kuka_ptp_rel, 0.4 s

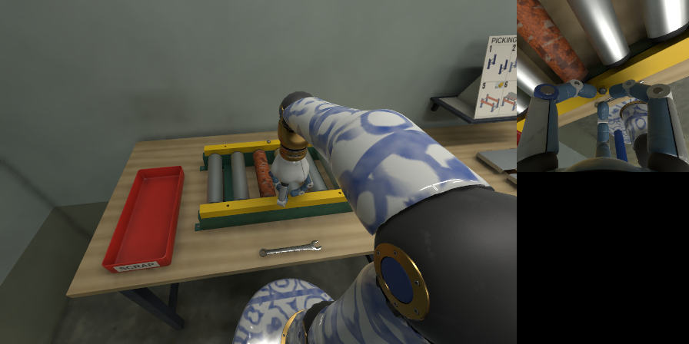R joints 10 -7 11 116 2 72 150, 369 12 110, -1 1 -100, -86 -51 1, 22, tips 0 -19 133, 16 9 133, -16 10 133. Torso joints 349. Base. Camera 21 139 557, 71 -10 -70, -14 -99 0

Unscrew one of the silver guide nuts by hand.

PTP_REL {A1 0.01, A2 0.42, A3 0.01, A4 1.11, A5 -0.06, A6 -1.52, A7 -0.01}
GRIP(22.1)
